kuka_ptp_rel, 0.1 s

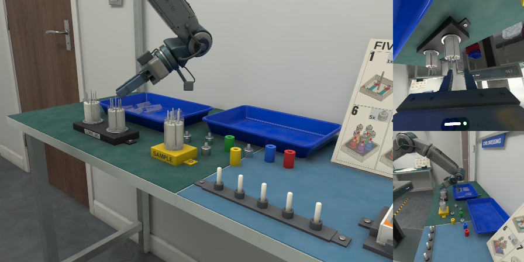R joints 1 63 12 70 13 98 -154, 523 118 126, -77 28 -57, -36 -93 3, 26. Torso joints 571. Base. Camera 210 -678 304, 53 79 -31, 83 -56 2

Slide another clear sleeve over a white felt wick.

PTP_REL {A1 0.04, A2 -0.83, A3 0.17, A4 0.38, A5 -0.12, A6 0.22, A7 0.03}
GRIP(35.5)
